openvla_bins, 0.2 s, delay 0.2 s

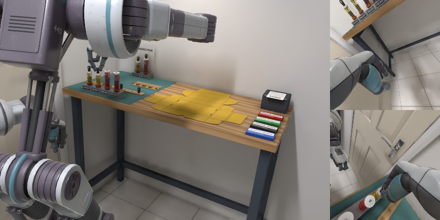R -346 -217 1474, -4 93 36, -100 -2 -6, 0, tips 22 46 152, 25 69 154, 9 54 89. L -478 163 1278, -6 93 37, -19 35 -92, 20, tips 22 -38 153, 30 -78 154, 6 -78 154. Base. Camera 1333, 6 -93 -36

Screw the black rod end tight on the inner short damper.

129 128 128 125 173 145 0 128 128 128 128 128 128 128 128 125 128 128 128 128 128 128 43 128 128 128 128 128 128 128 128 128 128 128 128
